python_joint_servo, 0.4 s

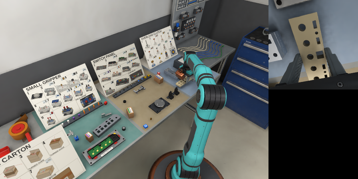R joints 42 2 104 0 74 -136, 512 -410 50, 0 0 -100, -100 -7 0, 47. Base. Camera -146 615 975, 59 -45 -67, -61 -80 0
arm.servo_j([0.738, 0.040, 1.809, 0.001, 1.297, -2.380])
arm.gripper.move(0.047)
base.move(0.000, 0.000, 0.000)

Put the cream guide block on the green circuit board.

arm.servo_j([0.702, -0.009, 1.735, 0.026, 1.427, -2.075])
arm.gripper.move(0.037)
